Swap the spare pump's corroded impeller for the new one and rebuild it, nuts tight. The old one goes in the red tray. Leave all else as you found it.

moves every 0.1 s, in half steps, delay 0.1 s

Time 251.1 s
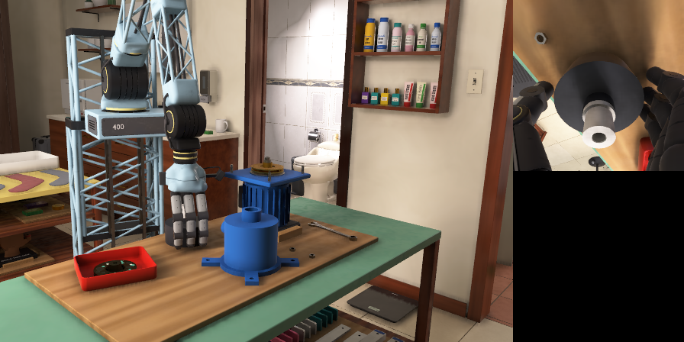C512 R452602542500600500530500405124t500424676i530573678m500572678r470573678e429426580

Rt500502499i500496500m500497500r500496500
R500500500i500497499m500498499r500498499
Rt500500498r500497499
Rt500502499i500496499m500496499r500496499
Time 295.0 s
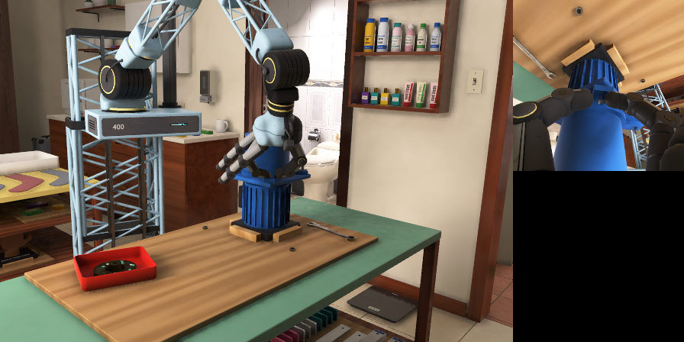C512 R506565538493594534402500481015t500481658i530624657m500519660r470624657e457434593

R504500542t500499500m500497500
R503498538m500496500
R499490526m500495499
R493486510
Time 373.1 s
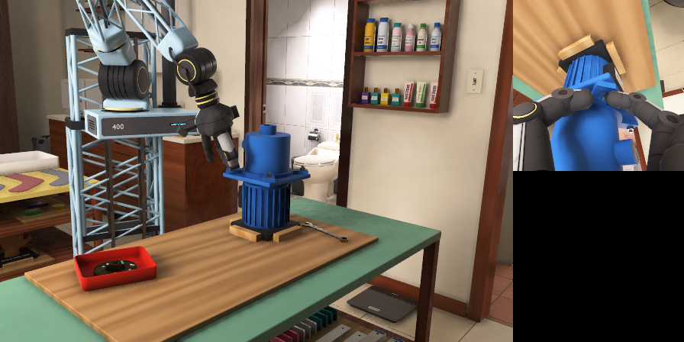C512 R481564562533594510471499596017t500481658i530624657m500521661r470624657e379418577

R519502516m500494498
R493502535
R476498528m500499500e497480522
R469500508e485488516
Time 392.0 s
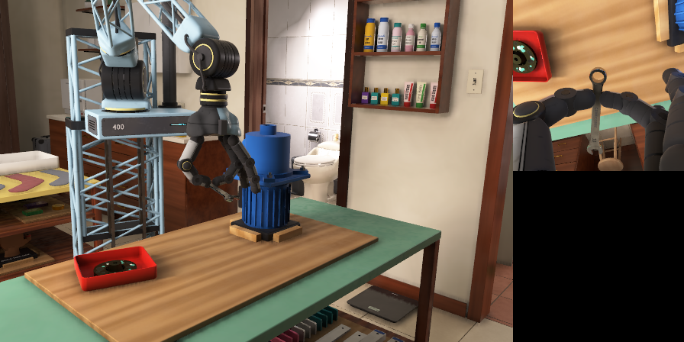C512 R469564510498600498588503548004t500484658i530595677m500511660r470595676e399427569

R420490490500434500500
R427490492500434500500
R440490500500434500500
R452490509500434500500
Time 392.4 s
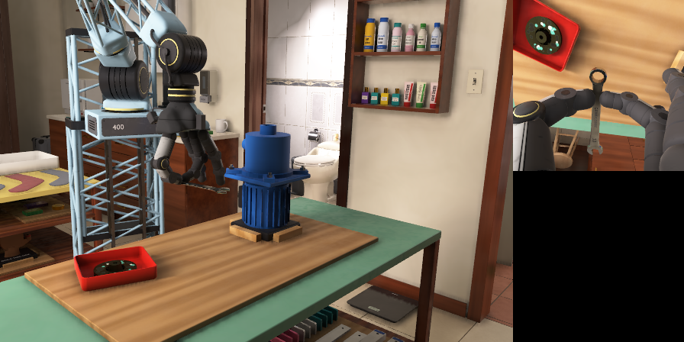C512 R453562508500600497555503583004t500484658i530595677m500511660r470595676e382425569

R466492518500434500500
R479494526500432500500
R496496535500432500500e459508498
R509498543502434499500
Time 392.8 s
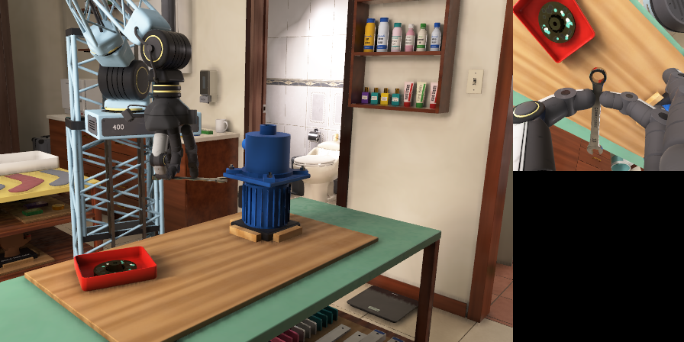C512 R447561512501600497509503600004t500484658i530595677m500511660r470595676e371425571

R520498550502434499500
R528498554502434499500
R530498557502434499500
R529500556502436499500
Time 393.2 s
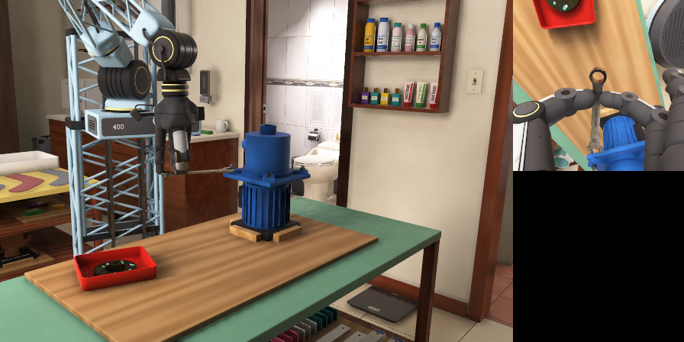C512 R452560523503600498462503592004t500484658i530595677m500511660r470595676e365427570

R527502553502440499500
R525506547502448499500
R517512530502466499500
R508514514500482500500
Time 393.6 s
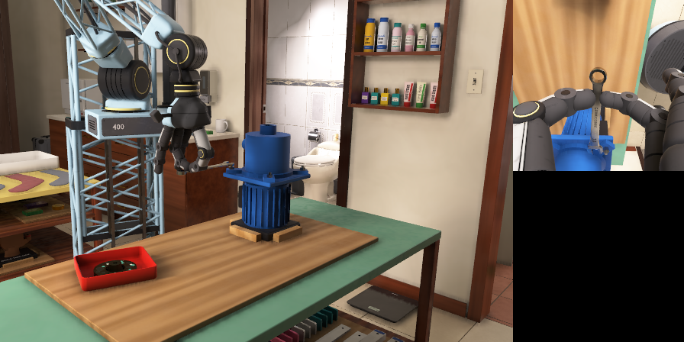C512 R457561533504600500428502569004t500484658i530595677m500511660r470595676e364429568

R504510505
hold
hold
R497500500502500499500
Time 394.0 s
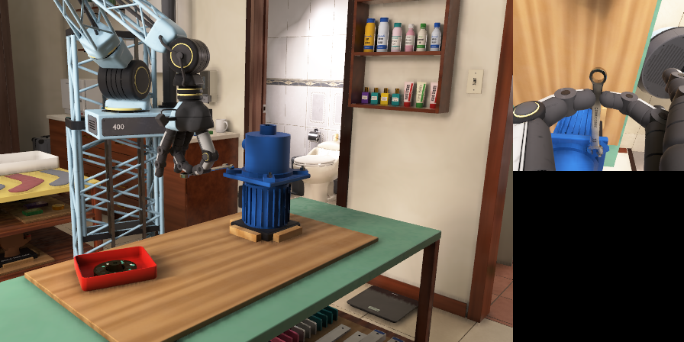C512 R458563534503600500425503566004t500484658i530595677m500511660r470595676e365430567

R498502501500500497500
R500504503
R500506507498502497500
R501508512495502496500
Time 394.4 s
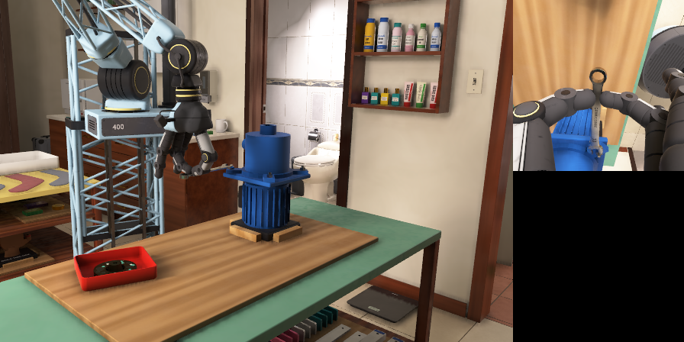C512 R458564535505600500425503566004t500484658i530595677m500511660r470595676e364431567

R498508511495500496500e495496506
R498506511498500497500
R498504504
hold
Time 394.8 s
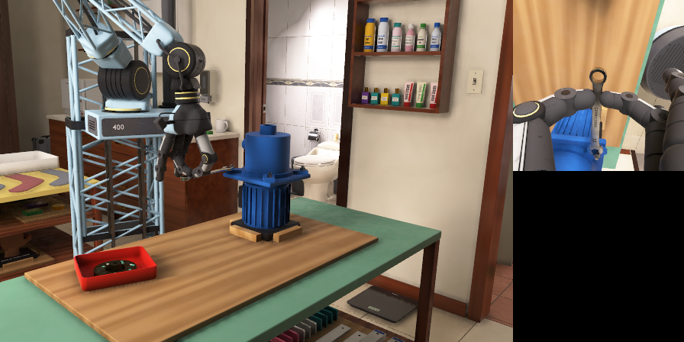C512 R457565537507600497425507566004t500484658i530595677m500511660r470595676e363430568

hold
R503500500499500498500
R506500501499498498500
R508500504
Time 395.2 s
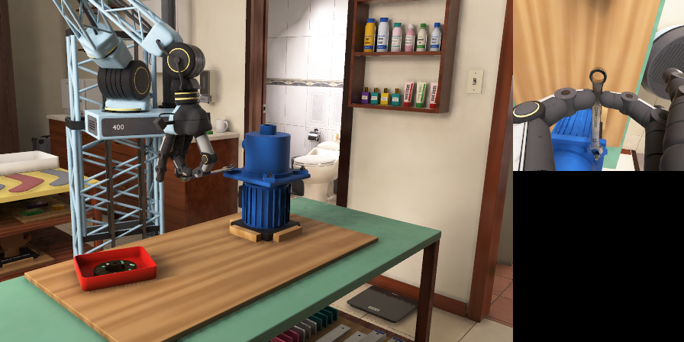C512 R458565537508600497426508566004t500484658i530595677m500511660r470595676e363430568

R509498506500498500500
R507498510
R507498512
hold
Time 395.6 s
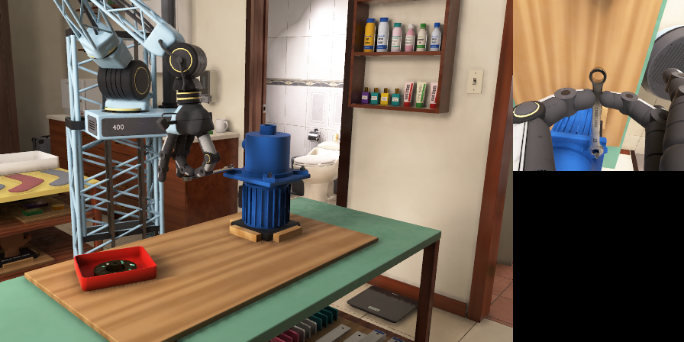C512 R459565538508600497425508565004t500484658i530595677m500512660r470595676e364430568

hold
hold
R505500506498500497500
R505498514494502495500
R502498516495504496500
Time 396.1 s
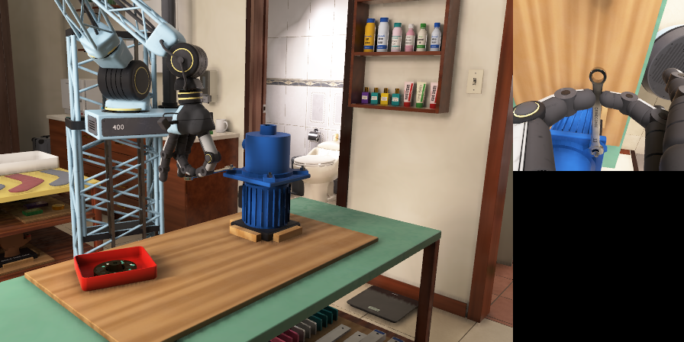C512 R460565539508600496425509565004t500484658i530595677m500512660r470595676e364429568

R496498515499508498500
R487500522502522499500
R475500534500538500500
R469498545500548500500
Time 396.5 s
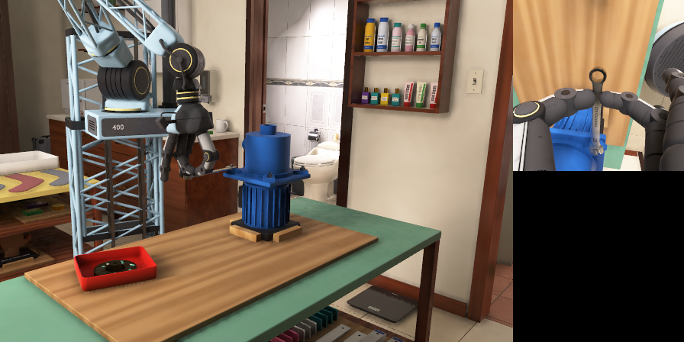C512 R458565541510599493430512571004t500484658i530595677m500512660r470595676e365425572

R471498552500552500500
R475500554500554500500e533450551
R479500556500554500500e537454550
R486500558503554500500
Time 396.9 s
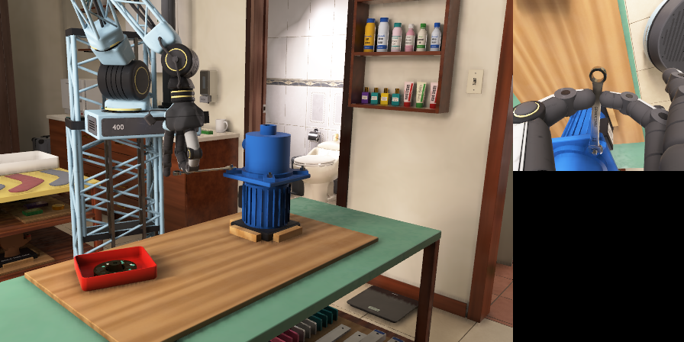C512 R452565551507599490460512591004t500484659i530595677m500511660r470595676e371414583

R490500560503554500500
R494498559501554502500
R500498560500554500500
R506500558500554500500
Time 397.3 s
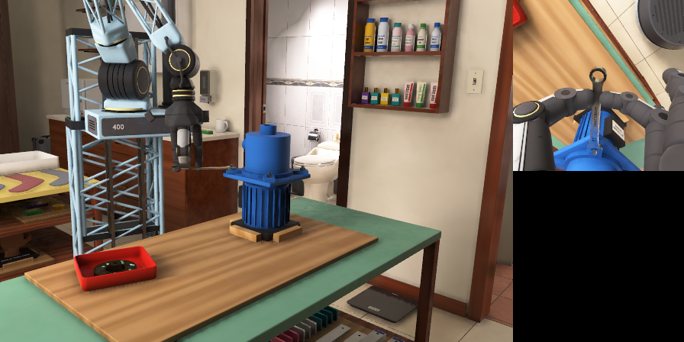C512 R450565563503599489498512599004t500484659i530595677m500511660r470595676e381405593

R510500557500554500500
R516498555501552502500
R519498556503552500500
R524500552502554499500
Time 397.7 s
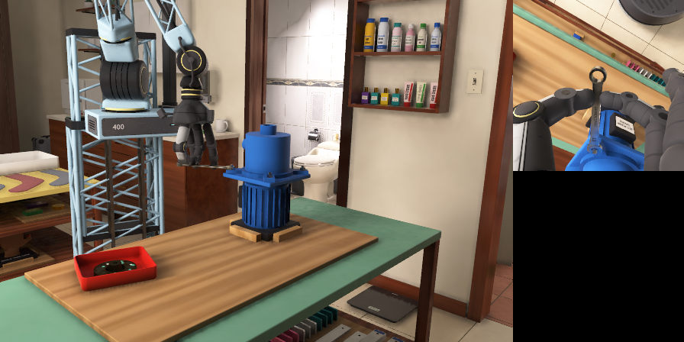C512 R452565575498599488536512593004t500484659i530595677m500511660r470595676e392400602

R528500551502554499500
R533500548500552500500e540500510
R535500544500552500500
R535500537502544499500
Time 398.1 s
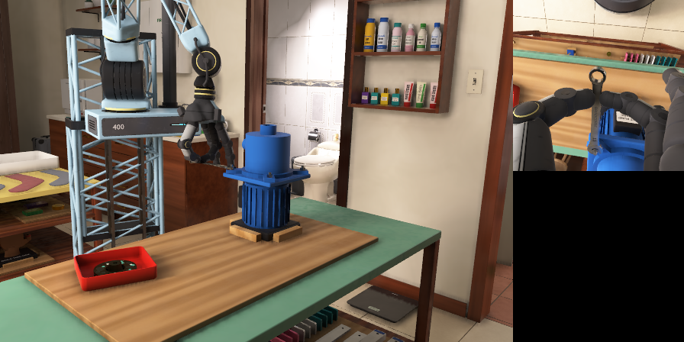C512 R458565585494599490569511572004t500484659i530595677m500511660r470595676e401399606

R533498531502538499500
R531498525502534499500
R528500521500530500500
R519500516500518500500
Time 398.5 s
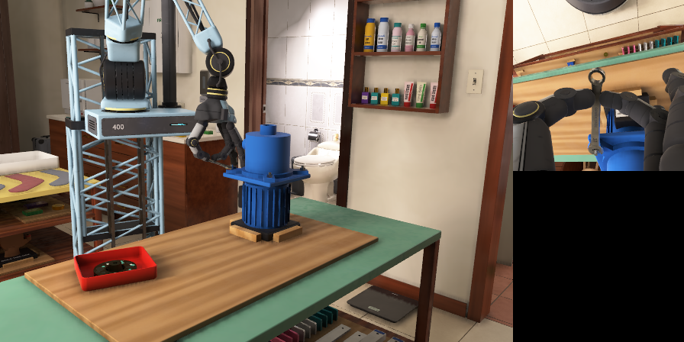C512 R465565590491599493587511548004t500483659i530595677m500511660r470595676e408400606

hold
hold
hold
R496500501499492498500
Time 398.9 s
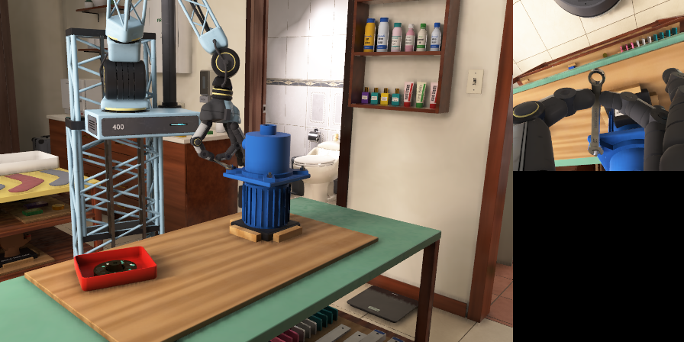C512 R467565592490599493590511541004t500483659i530595677m500511660r470595676e410401607

R488500497499486498500
R484500502502488499500
R484500509
hold
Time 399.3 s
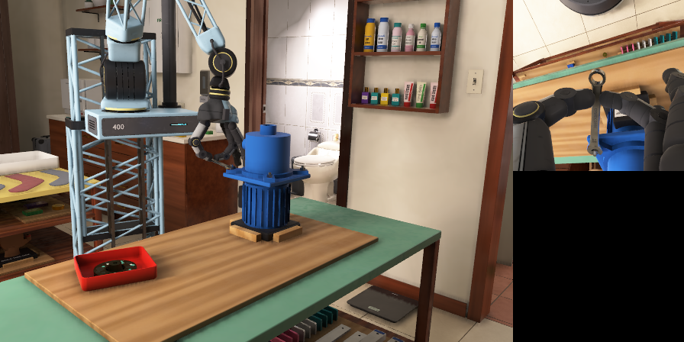C512 R465565592491599493588511547004t500483659i530595677m500511660r470595676e408400607

hold
hold
hold
hold
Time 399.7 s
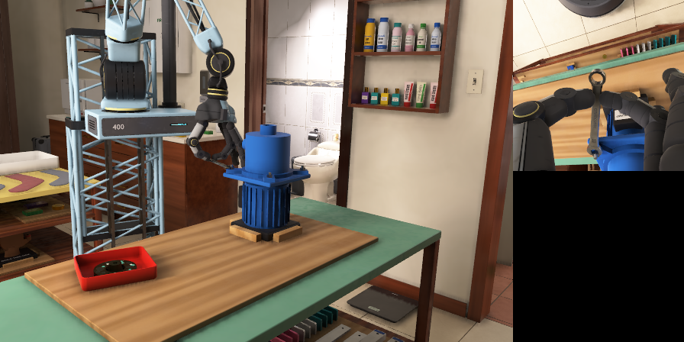C512 R464565593492599493588511547004t500483659i530595677m500511660r470595676e408400608

R494498505
R490496510
R485486516498498501500
R479476516498494501500
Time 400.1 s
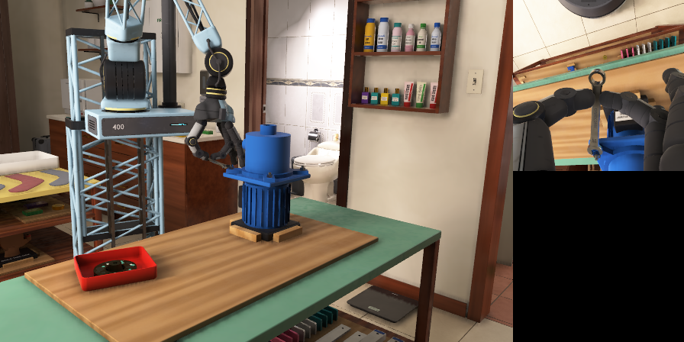C512 R463565594492599493587511547004t500483659i530595677m500511660r470595676e407399609

R472470496500480500500
R467468469500464497500
R462478449502454499500
R457488439502452499500t500506495m500494496
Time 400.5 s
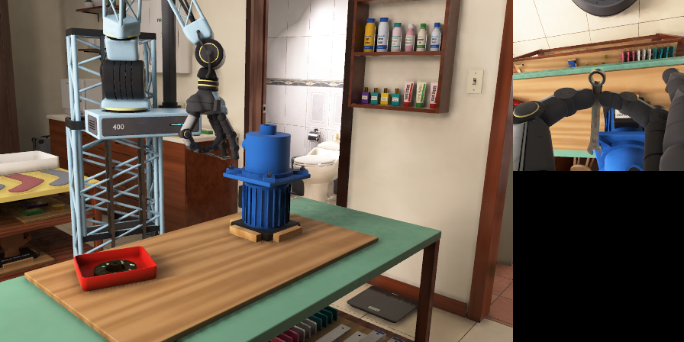C512 R457559591494599491577510562004t500483659i530595677m500511660r470595676e400395615

R455496436502450499500e442504479
R453496433502450499500
R453498433502450499500
R459500431502446499500
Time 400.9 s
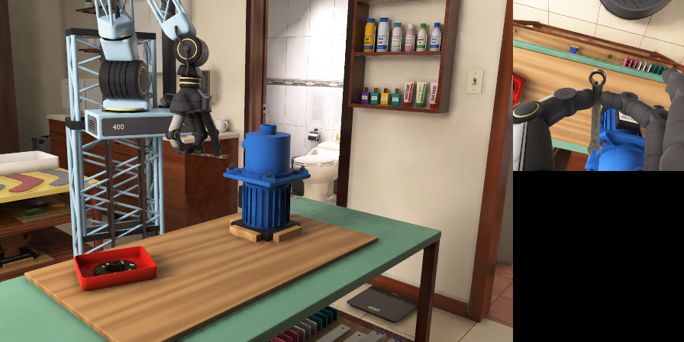C512 R448558578498600492550508586004t500484658i530595677m500511660r470595676e388395612

R466504431502444499500
R485516439500446500500
R508528454500454500500
R518532474500470500500
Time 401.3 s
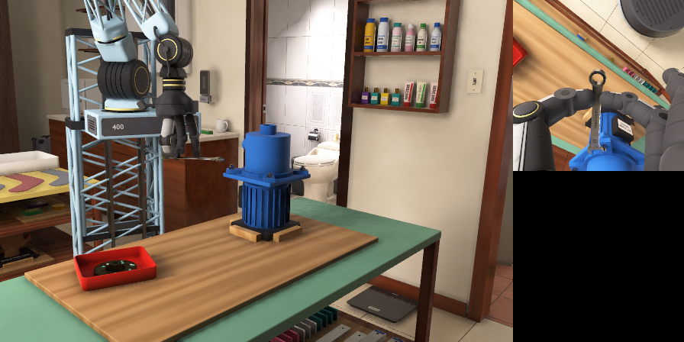C512 R442560565501600493514507599004t500484658i530595677m500512660r470595676e376400602

R512526489500484500500
R504514499
hold
hold
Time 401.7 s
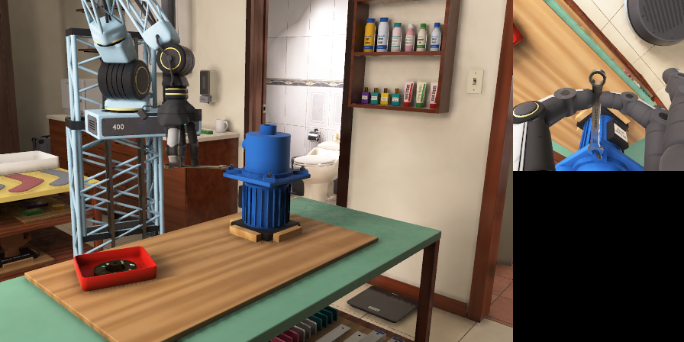C512 R445565562502600494503506600004t500484658i530595677m500512660r470595676e375406593

hold
R500500500499496498500
R499500498498494497500
R499500498499494498500
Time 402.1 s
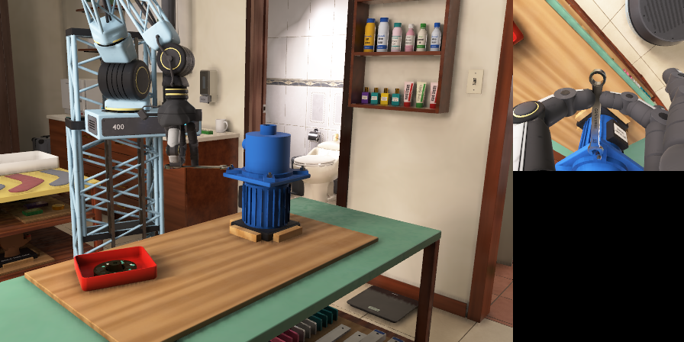C512 R445565562502600493501507600004t500484658i530595677m500512660r470595676e376405593

hold
hold
hold
R503500500
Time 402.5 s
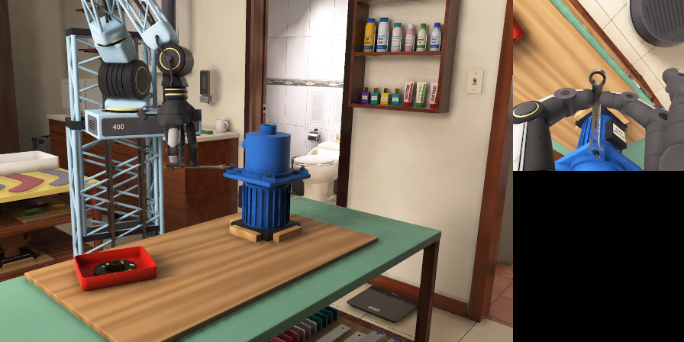C512 R445565562503600493499507600004t500484658i530595677m500512660r470595676e375405593

R508502501
R512502503
R511500504
hold
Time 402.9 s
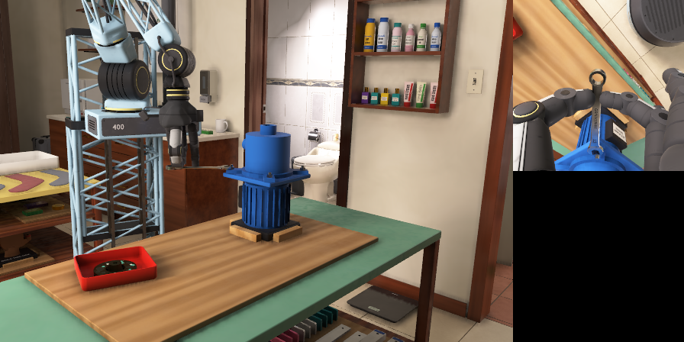C512 R446565562503600493500507600004t500484658i530595677m500511660r470595676e376406593

R508498501
hold
hold
R507500502496500501500
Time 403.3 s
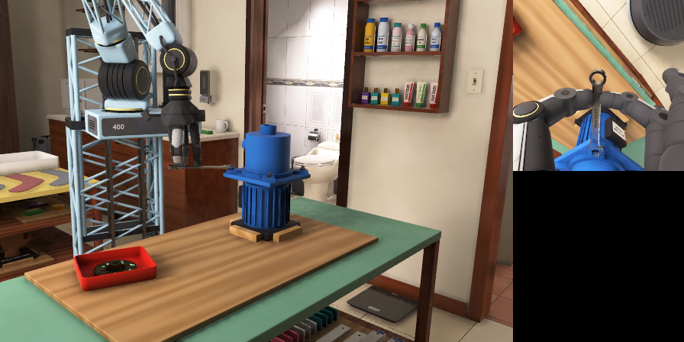C512 R447565562503600493499507600004t500484658i530595677m500512660r470595676e377406593

R514500505491502502500
R513498508493504500500
R506498511497508500500
R502498519499518498500
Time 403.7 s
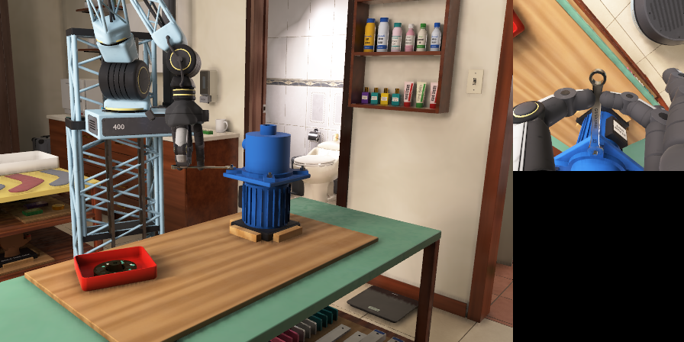C512 R449565564502599489501511599004t500484658i530595677m500512660r470595676e381404595

R504500532500528500500
R507498542500536500500
R510498547500540500500
R512500546500540500500
